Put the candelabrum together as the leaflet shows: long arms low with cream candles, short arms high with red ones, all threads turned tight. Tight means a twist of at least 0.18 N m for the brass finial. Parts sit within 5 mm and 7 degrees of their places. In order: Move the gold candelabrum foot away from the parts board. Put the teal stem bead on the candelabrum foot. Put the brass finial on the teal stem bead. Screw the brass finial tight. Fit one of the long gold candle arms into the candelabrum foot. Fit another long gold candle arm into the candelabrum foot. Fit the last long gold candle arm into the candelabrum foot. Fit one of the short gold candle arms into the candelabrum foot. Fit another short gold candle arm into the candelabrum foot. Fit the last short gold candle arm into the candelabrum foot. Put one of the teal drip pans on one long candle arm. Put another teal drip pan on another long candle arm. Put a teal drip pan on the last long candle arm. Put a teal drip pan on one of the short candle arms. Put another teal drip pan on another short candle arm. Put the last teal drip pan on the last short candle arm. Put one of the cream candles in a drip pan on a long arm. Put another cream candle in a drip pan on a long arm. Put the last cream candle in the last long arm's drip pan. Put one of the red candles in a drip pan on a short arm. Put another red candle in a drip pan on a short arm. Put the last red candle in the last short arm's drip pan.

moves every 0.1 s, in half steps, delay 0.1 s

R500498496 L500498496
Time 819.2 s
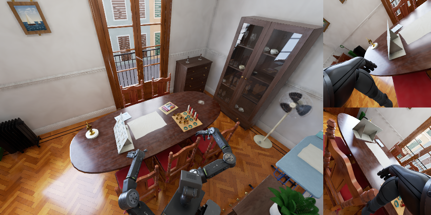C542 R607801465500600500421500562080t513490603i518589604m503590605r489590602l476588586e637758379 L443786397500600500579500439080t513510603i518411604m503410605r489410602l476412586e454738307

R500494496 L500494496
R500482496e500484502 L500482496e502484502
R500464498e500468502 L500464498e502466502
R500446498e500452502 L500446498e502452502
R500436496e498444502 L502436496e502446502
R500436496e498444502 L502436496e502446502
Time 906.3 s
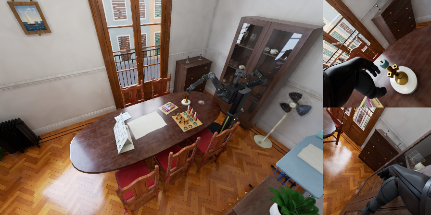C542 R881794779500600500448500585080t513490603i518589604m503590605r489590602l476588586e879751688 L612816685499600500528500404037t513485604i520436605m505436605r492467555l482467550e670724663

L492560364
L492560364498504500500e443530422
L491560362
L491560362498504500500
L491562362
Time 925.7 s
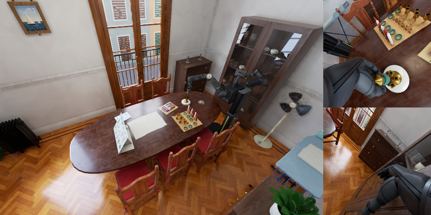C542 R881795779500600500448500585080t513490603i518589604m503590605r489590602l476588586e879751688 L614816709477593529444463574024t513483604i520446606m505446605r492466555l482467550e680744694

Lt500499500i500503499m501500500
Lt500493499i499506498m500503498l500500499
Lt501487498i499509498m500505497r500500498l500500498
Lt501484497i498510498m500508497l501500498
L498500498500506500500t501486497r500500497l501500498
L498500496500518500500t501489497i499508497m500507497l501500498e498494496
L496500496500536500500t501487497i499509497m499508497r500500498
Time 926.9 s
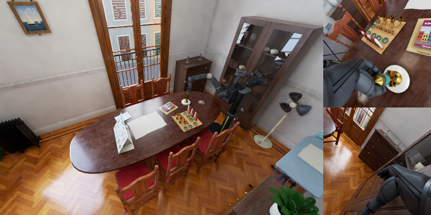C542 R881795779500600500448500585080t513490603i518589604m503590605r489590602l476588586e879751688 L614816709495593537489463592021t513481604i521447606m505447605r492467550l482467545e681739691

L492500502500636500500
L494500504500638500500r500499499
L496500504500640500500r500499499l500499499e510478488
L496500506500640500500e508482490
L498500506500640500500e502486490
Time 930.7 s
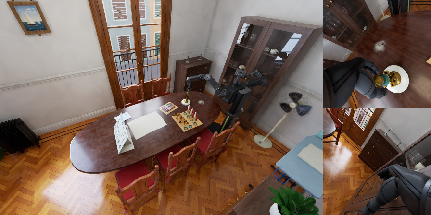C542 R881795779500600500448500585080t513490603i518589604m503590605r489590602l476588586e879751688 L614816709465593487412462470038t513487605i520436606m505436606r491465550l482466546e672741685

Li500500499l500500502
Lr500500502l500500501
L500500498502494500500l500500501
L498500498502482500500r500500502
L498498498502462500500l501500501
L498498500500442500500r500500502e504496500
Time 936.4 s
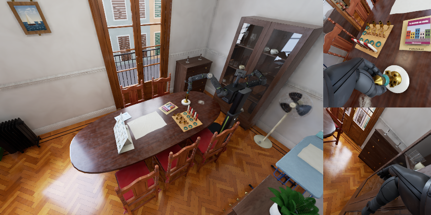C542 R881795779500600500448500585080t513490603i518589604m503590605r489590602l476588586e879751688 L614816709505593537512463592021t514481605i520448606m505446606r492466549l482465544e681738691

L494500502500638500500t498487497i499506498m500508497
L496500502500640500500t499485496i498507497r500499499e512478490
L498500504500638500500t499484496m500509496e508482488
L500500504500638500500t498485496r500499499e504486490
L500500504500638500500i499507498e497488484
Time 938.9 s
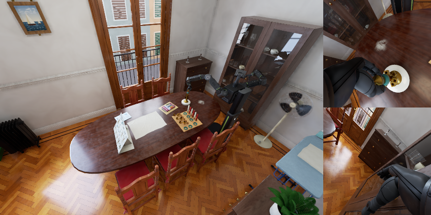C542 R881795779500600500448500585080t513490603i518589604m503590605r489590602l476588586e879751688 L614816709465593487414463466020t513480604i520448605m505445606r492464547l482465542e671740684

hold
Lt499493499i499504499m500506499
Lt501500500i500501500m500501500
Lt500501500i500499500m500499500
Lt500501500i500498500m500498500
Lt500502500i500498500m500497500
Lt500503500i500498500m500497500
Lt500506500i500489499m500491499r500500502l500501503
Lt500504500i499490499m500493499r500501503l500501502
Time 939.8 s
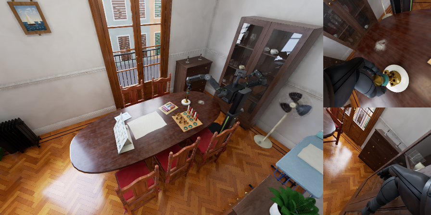C542 R881795779500600500448500585080t513490603i518589604m503590605r489590602l476588586e879751688 L614816709465593487414462466031t513484604i521442606m505439606r492464547l481465543e671740685

L500500498t500501500i499494500m500496499r500501506l501502505
Lr500501505l500501502
L500500498500494500500l501502503
L500500498500482500500r500500502l501501502
L498500498500462500500r500500502
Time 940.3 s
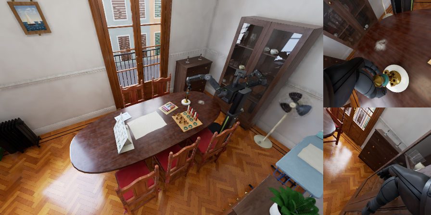C542 R881795779500600500448500585080t513490603i518589604m503590605r489590602l476588586e879751688 L614816709465593485415462463037t513485604i520436606m505435605r492466554l482468548e672740685

L498500500500442500500l500500501
L498500500500420500500l500500501
L496500500500400502500
L494498500502382502500e524494515
L494498500502370502500
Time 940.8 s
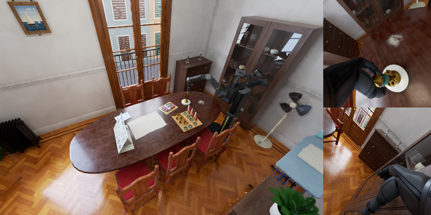C542 R881795779500600500448500585080t513490603i518589604m503590605r489590602l476588586e879751688 L614816709479592468451461422037t513485604i520436606m505435605r492466555l482468549e675740687

L492498500502364502500
L492500498502362502500e533498525
L492500498502360502500e526486509
L492500496502360502500e520476495
L494498494502360500500e518474491
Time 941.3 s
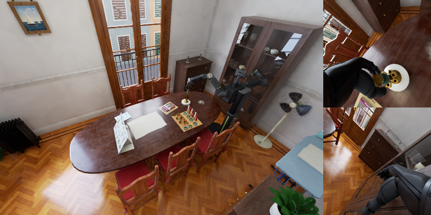C542 R881795779500600500448500585080t513490603i518589604m503590605r489590602l476588586e879751688 L614816709515592465540462417037t513485604i520436606m505435605r492466555l482468549e680738690

L494498494502362502500e518480497
L494498494502360502500e520488503
L496500494502360502500e520496511
L498498492502360502500e518502513
L498498490500360502500e514506514
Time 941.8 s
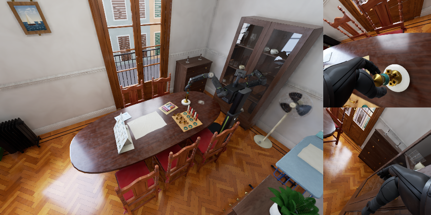C542 R881795779500600500448500585080t513490603i518589604m503590605r489590602l476588586e879751688 L614816709537593495592463491037t513485604i520436606m505435605r492466555l482468549e684735691

L500500490500360502500e508508512
L500500490500360502500e498508506
L502502492500360502500e488508500
L502500492500358502500e480506491
L504500494500358502500e476512493
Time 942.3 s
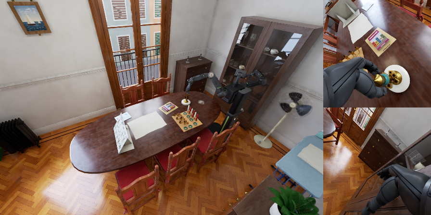C542 R881795779500600500448500585080t513490603i518589604m503590605r489590602l476588586e879751688 L614816709523593529556463574037t513485604i520436606m505435605r492466555l482468549e684737692

L504498494500358502500e478518499
L506500496500364502500
L504500496502370502500e486530512
L506500498502386500500
L504500498502402500500
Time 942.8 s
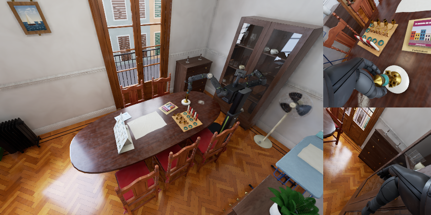C542 R881795779500600500448500585080t513490603i518589604m503590605r489590602l476588586e879751688 L614816709487593535471463588037t513485604i520436606m505435605r492466555l482468549e680741693

L502500498500424500500e488518504
L502500498500446500500
L500500498500466500500
hold
hold
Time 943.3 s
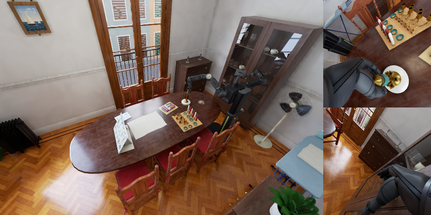C542 R881795779500600500448500585080t513490603i518589604m503590605r489590602l476588586e879751688 L614816709475593527439463570037t513485604i520436606m505435605r492466555l482468549e679744694

hold
Lt500495500i500506500m500504500
hold
Lt500495500i500506500m500504500
Lt500496500i500506500m500504500
Lt500496500i500506500m500504500
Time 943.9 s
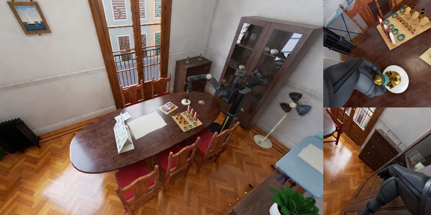C542 R881795779500600500448500585080t513490603i518589604m503590605r489590602l476588586e879751688 L614816709475593527439463570027t513481605i520442606m505440605r492466555l482468549e679744694

Lt500501500i500506500m500504500
Li500501499m500504500
Lm500504500
Lm500505500
Lt500494499i500505499m500502499
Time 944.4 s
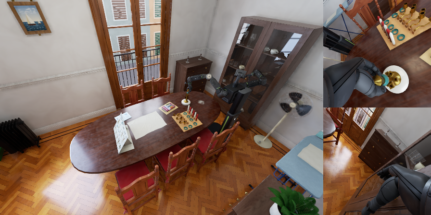C542 R881795779500600500448500585080t513490603i518589604m503590605r489590602l476588586e879751688 L614816709475593527439463570024t513482605i520445605m505445606r492466555l482468549e679744694

Lt500489498i499507499m500503498r500500498l500499499
Lt500488498i499507499m500504498l501500498
L500500498500506500500m500505498r500500498l501500498
L500500496500518500500t501490498m500506498r500500498l501500498
L498500496500536500500r500500498l500500498
L496500496500556500500i499506498r500500498l500500498e506486494
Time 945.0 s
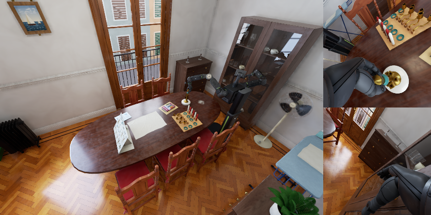C542 R881795779500600500448500585080t513490603i518589604m503590605r489590602l476588586e879751688 L614816709476593528443463574021t513480605i520447606m505444605r492466553l483467547e679744694

L496500496500580500500
L494500496500600498500r500500498l500500498e510474488
L494500496500616498500t499488497i499506498r500500498
L494500498500628498500t499487497i499507498m500506498r500500498l500499499e511466482
L494500500500636500500t499485496r500500498l500499499
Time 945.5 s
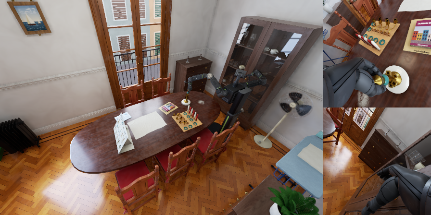C542 R881795779500600500448500585080t513490603i518589604m503590605r489590602l476588586e879751688 L614816709500593537499463593021t514480605i520448605m505445605r492466550l482467544e681739692

L494498500500638500500
L496500500500640500500i498507498r499499499l500499499e510478488
L496500502500640500500e508482490
L498500502500640500500e502486490
L498500502500640500500e496488486
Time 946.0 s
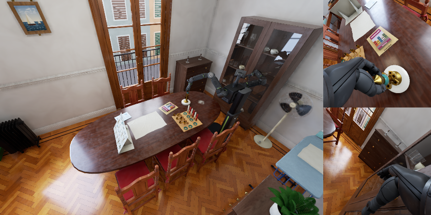C542 R881795779500600500448500585080t513490603i518589604m503590605r489590602l476588586e879751688 L613816709531593519579463550020t514479604i520448605m504444605r491465548l482466543e683734689

L500500500500640498500t498486496i499508497m501507497r500499499l500499500e489490484
L500500500500638498500e483492481
L502500500500638498500e477496479
L502500500500638498500e475502483
L502500498500640498500e474510489
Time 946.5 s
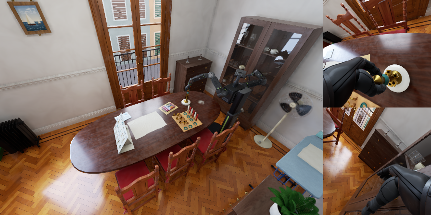C542 R881795779500600500448500585080t513490603i518589604m503590605r489590602l476588586e879751688 L614816710533593482584462460020t514479604i521448605m505444605r491464547l482465543e680732685

L504500498500640498500e478518499
L504500496500640498500e482528511
L504500496500640496500e482532513
L504500496500640496500e480532509
L504500494500640496500
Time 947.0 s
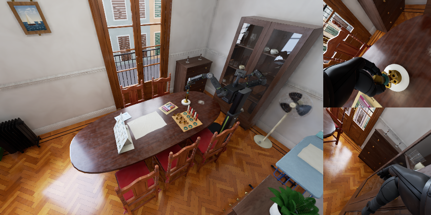C542 R881795779500600500448500585080t513490603i518589604m503590605r489590602l476588586e879751688 L614816710502592461509461408021t514479604i521447605m505443605r491464547l482465543e676737686

L504500492500636496500
L502500492498628498500
L500500492498612498500e486518504
L500500492498596498500e490516506
L500500494498574498500e492512504
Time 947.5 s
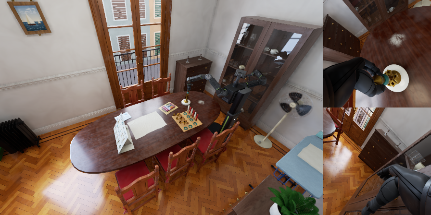C542 R881795779500600500448500585080t513490603i518589604m503590605r489590602l476588586e879751688 L614816709471592475432462438021t513479604i521447605m505443605r491464547l482465543e672740685

L498500494498554500500
L498500496498534500500
L498500496
hold
hold
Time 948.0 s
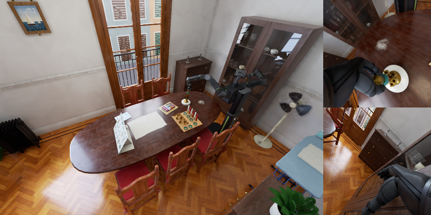C542 R881795779500600500448500585080t513490603i518589604m503590605r489590602l476588586e879751688 L614816709466593484415462463020t513479604i521447605m505443605r491464547l482465543e671741685

hold
Lt500493499i499505499m500504499
Lt501500500i500501500m500501500
Lt500501500i500499500m500499500
Lt500501500i500498500m500498500
Lt500502500i500498500m500497500
Lt500503500i500497500m500497500
Lt500505500i500490500m500495500r500500501l500501502
Li499489500r500502505
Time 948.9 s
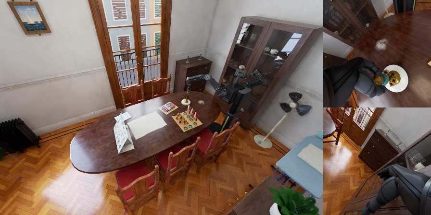C542 R881795779500600500448500585080t513490603i518589604m503590605r489590602l476588586e879751688 L614816709465592484415462463030t513483604i521441605m505439605r491464547l482465543e671741685

Li499493500m500497500r500501504l501502505
Li499499500l500501502
L500500498502494500500r500500502l500500501
L498500498502482500500l500500501
L498500498502462500500r500500502
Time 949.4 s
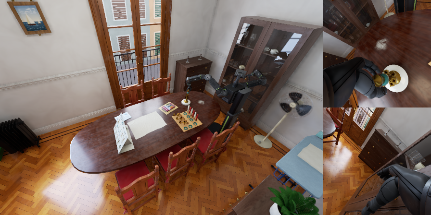C542 R881795779500600500448500585080t513490603i518589604m503590605r489590602l476588586e879751688 L614816709466592483417462460037t513486604i520436605m505436605r491466552l481467547e672741685

L498500500500440500500r500500502
L498500500500416500500l500500501e510498506
L496498500500394500500l500500501
L494498502502378500500r500500501l500500501
L492498500502368500500l501500501e525494517
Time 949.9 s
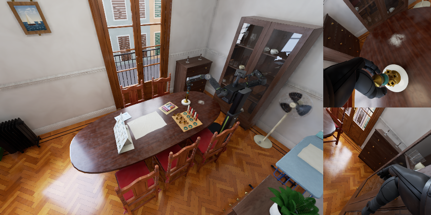C542 R881795779500600500448500585080t513490603i518589604m503590605r489590602l476588586e879752688 L614816709482592466456462419037t513486604i520436605m505436605r491466554l481467549e674740687

L492500500502360500500e531496523
L492498498502358502500l501500501e535496525
L492498496502356502500e532486513
L494498494502356502500e526478501
L494498494502356500500e520474493
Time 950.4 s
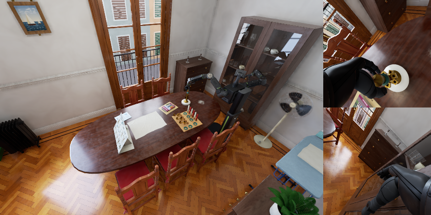C542 R881795779500600500448500585080t513490603i518589604m503590605r489590602l476588586e879751688 L614816709519593467548462421037t513486604i520436605m505436605r492466555l482467550e680738690

L494498494502358500500e518478495
L496498494500358502500e518484499
L496500494500358502500e518492505
L498500492500356502500e514498506
L500500492502356502500e508502506
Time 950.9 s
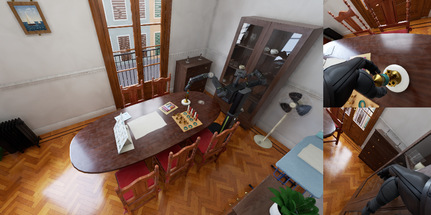C542 R881795779500600500448500585080t513490603i518589604m503590605r489590602l476588586e879751688 L614816709538593500593462501037t513486604i520436605m505436605r492466555l482467550e684735690

L500498490500356502500e500502502
L502498492500356500500e490502496
L502498492500356500500e484508497
L502500492500354500500e484518505
L504500492500358500500e486526512
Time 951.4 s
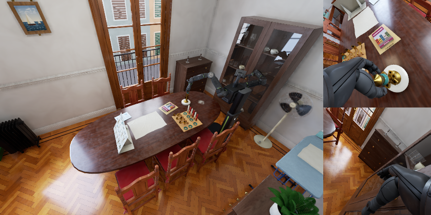C542 R881795779500600500448500585080t513490603i518589604m503590605r489590602l476588586e879751688 L614816709518593533545462581037t513486604i520436605m505436605r492466555l482467550e682736690

L506500496500366500500e487532516
L506500498500380500500
L504500498500398500500e490528514
L502500498500420500500
L500500498500444500500
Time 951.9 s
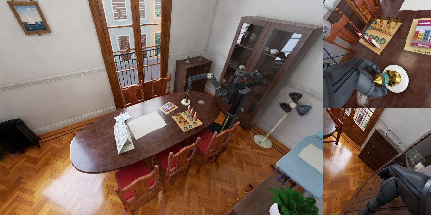C542 R881795779500600500448500585080t513490603i518589604m503590605r489590602l476588586e879751688 L614816709487593535470462588037t513486604i520436605m505436605r492466555l482467550e680742693

L502500498500464498500
L500500498
hold
hold
Lt499495500i500505500m500505500
hold
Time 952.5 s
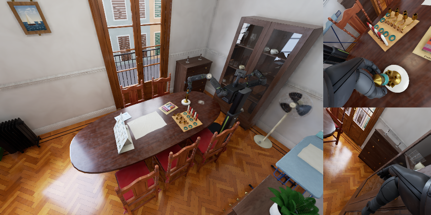C542 R881795779500600500448500585080t513490603i518589604m503590605r489590602l476588586e879751688 L614816709482593533456463582037t513485604i520436605m505436605r492466555l482467550e680743694

Lt500495500i500505500m500505500
Lt500496500i500505500m500505500
Lt500496500i500505500m500505500
Lt500496500i500506500m500505500
Lt500499500i500501500m500501500
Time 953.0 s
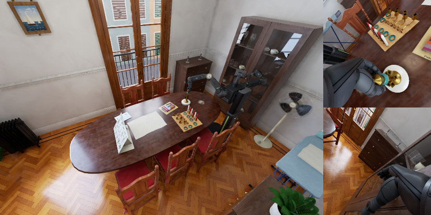C542 R881795779500600500448500585080t513490603i518589604m503590605r489590602l476588586e879751688 L614816709482593533456463582023t513480605i520444606m505443606r492466555l482467550e680743694

Lt501493499i499503499m500503499
Lt501487496i499505498m500505497r500500498l500500498
Lt501484496i499507498m500507497
L500500496500506500500i499507498m500508497r500500498
L498498496500518502500i499508498m500509497r500500498l501500498e502492496
L498498496502538502500r500500498
L496498496502556500500t501490498i499505499m500507498r500500498l501500498
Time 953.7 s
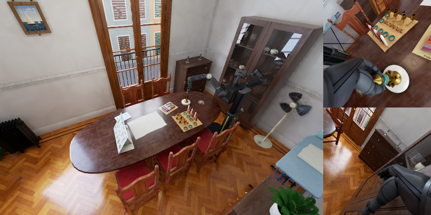C542 R881795779500600500448500585080t513490603i518589604m503590605r489590602l476588586e879751688 L614816709484593533461463584021t513478604i520445605m505443605r492466552l482467547e680742693

L494500496500578500500r500500498l500500498e506480490
L494500496500600500500r500500498
L492500498500618500500t500489497r500500498l500500498
L492500498500628500500
L492500500500634500500t500488497r500499498l500499499
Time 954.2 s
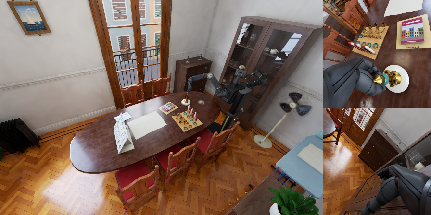C542 R881795779500600500448500585080t513490603i518589604m503590605r489590602l476588586e879751688 L614816709508593536521463590021t513479605i520445605m505444605r492466549l482467544e682738691

L494498502500638500500t501487497i499506499l500499499e509474484
L494498502500640500500t501485496i499506498m500507497e506480486
L496498504500640500500t501484495i499507498m500508497r500499499l500499499e504486490
L496500504500640500500e496488486
L498498504500640500500e489490484
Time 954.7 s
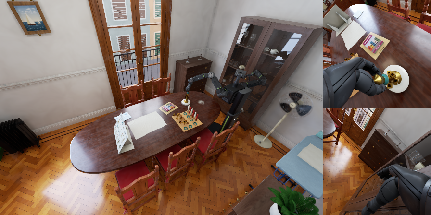C542 R881795779500600500448500585080t513490603i518589604m503590605r489590602l476588586e879751688 L614816709535593512588463531021t513478604i520445605m505444605r492465548l482465543e682734688

L498498504500640500500t501487497i499505499m500507498e483492479
L500498504500640500500t501488497e479496479
L500498502500640500500t500487497e477502483
L502500502500640498500t500485496i499506498m500507497e476510491
L504500502500640498500t500484496i499507498m500508497e478518501
